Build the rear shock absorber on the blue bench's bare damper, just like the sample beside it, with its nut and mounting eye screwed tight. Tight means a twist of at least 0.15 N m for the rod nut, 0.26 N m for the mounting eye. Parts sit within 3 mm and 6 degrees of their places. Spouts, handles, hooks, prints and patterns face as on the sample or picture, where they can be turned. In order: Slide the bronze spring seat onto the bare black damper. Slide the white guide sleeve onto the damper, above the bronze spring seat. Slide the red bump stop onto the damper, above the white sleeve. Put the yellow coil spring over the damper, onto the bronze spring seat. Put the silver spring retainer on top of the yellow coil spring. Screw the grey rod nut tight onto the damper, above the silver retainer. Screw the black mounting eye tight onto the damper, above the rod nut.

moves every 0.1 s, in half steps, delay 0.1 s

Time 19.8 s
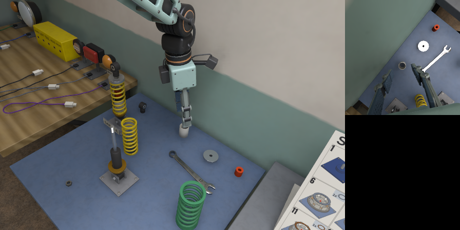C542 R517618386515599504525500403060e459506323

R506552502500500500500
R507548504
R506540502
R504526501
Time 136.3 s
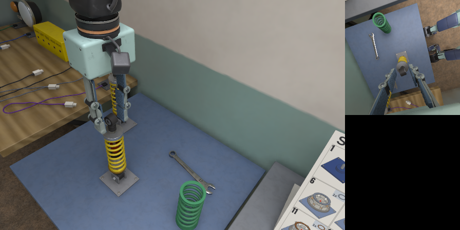C542 R476586343500600500433500426048e430464288

hold
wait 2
R500470500
R500440500
R500412500
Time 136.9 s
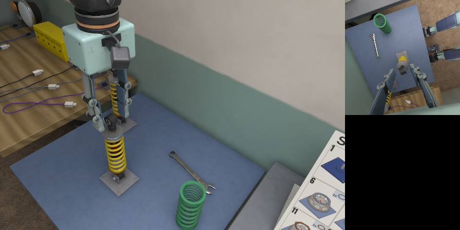C542 R476581343500600500433500426048e430464287

R500404500
R500416500
R500438500
R502470501
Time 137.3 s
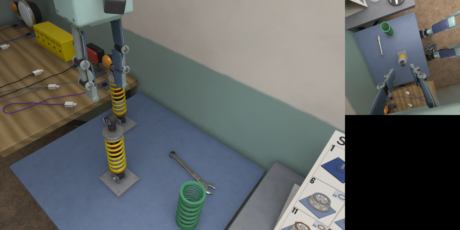C542 R476563343500600500433500426048e424461280

R500492500
hold
hold
hold
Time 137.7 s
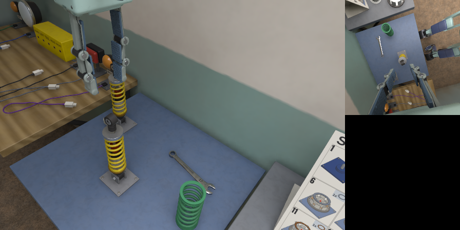C542 R476561343500600500433500426048e423461279

hold
hold
hold
hold
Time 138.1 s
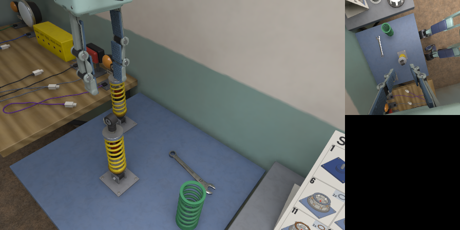C542 R476561343500600500433500426048e423461279

hold
hold
hold
hold
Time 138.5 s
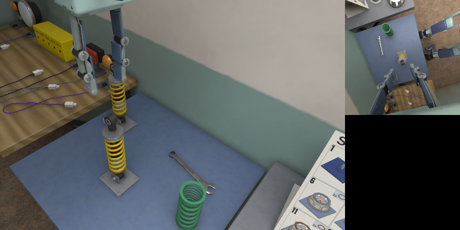C542 R476561343500600500433500426048e423461279

done
